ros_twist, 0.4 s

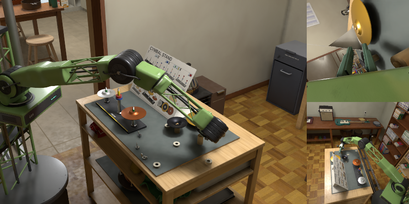R 1020 130 852, -44 81 -38, 19 -33 -92, 26. Base. Camera 1305 -1334 1805, -29 81 -50, 94 34 0

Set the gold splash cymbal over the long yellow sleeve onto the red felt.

twist: {linear: {x: 0.067, y: 0.034, z: -0.082}, angular: {x: -0.09, y: -0.03, z: 0.07}}
gripper: {position: 0.026}
cmd_vel: {linear: {x: 0.000, y: 0.000}, angular: {z: 0.000}}
